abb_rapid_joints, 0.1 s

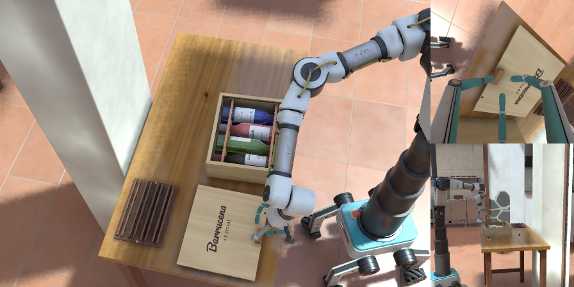R joints 84 -3 -108 63 -109 73 -82, 596 123 80, 31 -13 -94, 86 -39 33, 45, tips 0 -29 199, 25 14 199, -25 15 199. Torso joints 474. Base. Camera 815 692 1611, -8 -52 -85, -98 19 -3
MoveAbsJ [83.6,-2.9,-108.0,63.2,-108.8,72.5,-82.1], vmax, fine, tool0;
g_MoveTo 45.1;
Set_thumb [0.0,-29.1,199.4];
Set_index [25.1,14.5,199.5];
Set_middle [-24.9,14.6,199.1];
Set_torso [474.4];
Set_base [0.0,0.0,0.0];

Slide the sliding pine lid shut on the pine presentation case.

MoveAbsJ [83.5,-3.3,-108.1,62.7,-108.8,72.7,-82.7], vmax, fine, tool0;
g_MoveTo 45.2;
Set_index [25.2,14.5,199.4];
Set_middle [-24.9,14.7,199.0];
Set_base [0.0,-0.2,0.0];
